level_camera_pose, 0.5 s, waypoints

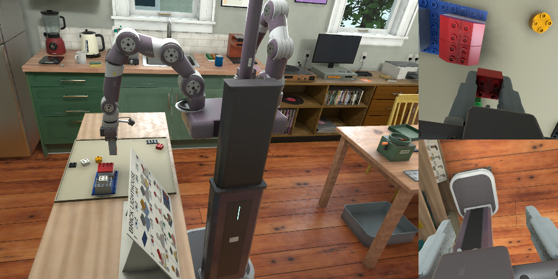R 237 563 1558, 0 100 0, 96 0 28, 94. L -376 748 1154, -1 100 1, -20 -1 98, 30. Base. Camera 866, 4 50 87, 100 -8 0
R559641639500600500596500528094 L406687538499600501480499598030 B500500500

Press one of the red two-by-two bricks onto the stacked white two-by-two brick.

L405684508499600500481500598020
